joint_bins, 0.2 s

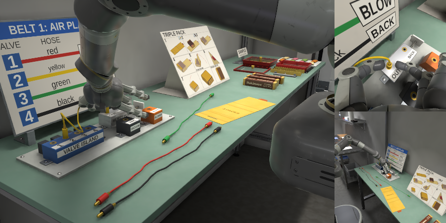R joints -49 72 -59 96 32 14 129, 772 -70 63, 52 -55 -66, -73 -68 0, 24, tips 0 -25 158, 30 124 157, 0 22 160, -30 119 162. Torso joints 802. Camera 13 598 406, 58 -75 -34, -79 -61 1

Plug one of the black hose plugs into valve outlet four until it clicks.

124 125 126 132 127 130 127 38 128 128 128 128 128 128 128 128 128 128 127 129 128
